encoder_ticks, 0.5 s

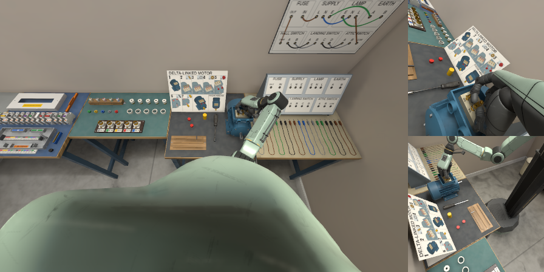R joints 16 30 79 36 -91 -60, 700 -40 190, 4 4 -100, 63 77 5, 0, tips 12 46 128, 35 65 130, 8 53 86, -14 49 78. Torso joints 752. Base. Camera 91 21 914, 46 15 -88, 31 -95 0
2229,2391,2952,2460,1014,1365,0,12,46,128,35,65,130,8,53,86,-14,49,78,752,0,0,2048

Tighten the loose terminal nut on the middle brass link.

2229,2393,2949,2461,1014,1364,0,19,49,127,29,61,129,8,53,86,-14,49,77,752,0,0,2048
